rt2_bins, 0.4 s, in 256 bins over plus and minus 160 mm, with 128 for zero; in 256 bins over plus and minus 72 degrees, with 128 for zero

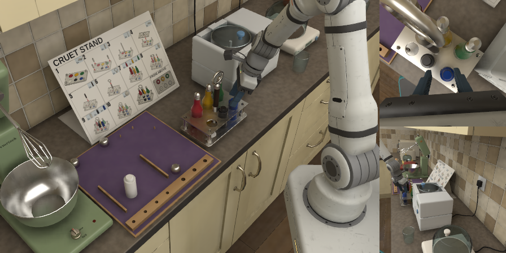R 306 -394 113, 35 -1 -94, -4 -100 0, 46. Base. Camera 449 650 1011, 0 -71 -70, -100 -1 1

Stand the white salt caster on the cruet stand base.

0 151 194 137 128 131 118 149 128 128 128
